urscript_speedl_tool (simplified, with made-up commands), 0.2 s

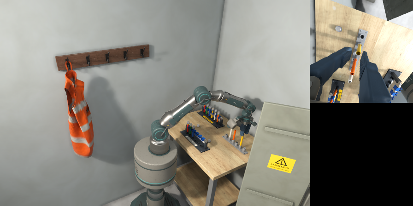R 686 1062 1397, 0 100 1, -89 1 -45, 27. Base. Camera 1218, 0 49 87, 100 0 0

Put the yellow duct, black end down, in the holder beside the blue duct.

speedl(in_tool([0.000, -0.004, 0.031, 0.02, 0.01, -0.02]), a=5)
rq_move(179)
set_base([0.000, 0.000, 0.00])
